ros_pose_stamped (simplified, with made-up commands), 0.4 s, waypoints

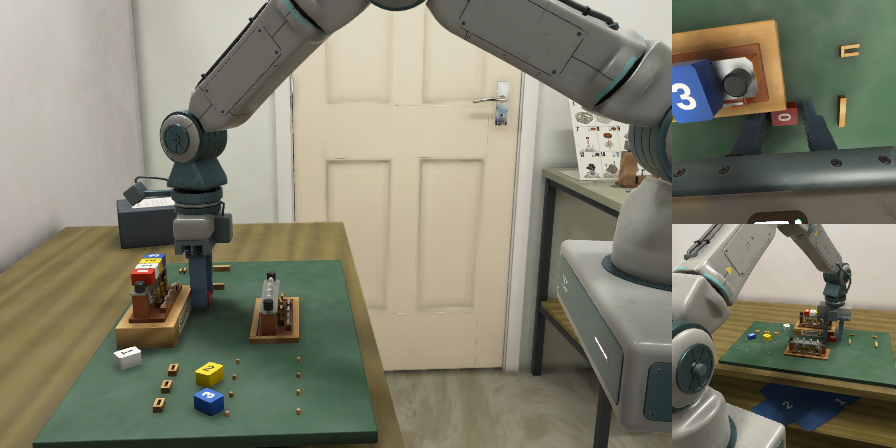R 670 -53 31, 0 0 -100, 18 -98 0, 38. Base. Camera 347 778 354, 15 -96 -25, -99 -15 0
pose: {position: {x: 0.6696, y: -0.0529, z: 0.0314}, orientation: {x: -0.996, y: -0.088, z: -0.001, w: 0.000}}
gripper: {position: 0.0380}
base: {forward: 0.0000, left: 0.0000, turn_left: 0.000}

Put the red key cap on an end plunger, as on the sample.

pose: {position: {x: 0.6692, y: -0.0534, z: 0.0313}, orientation: {x: -0.996, y: -0.088, z: -0.001, w: 0.000}}
gripper: {position: 0.0000}
base: {forward: -0.0001, left: 0.0000, turn_left: 0.000}
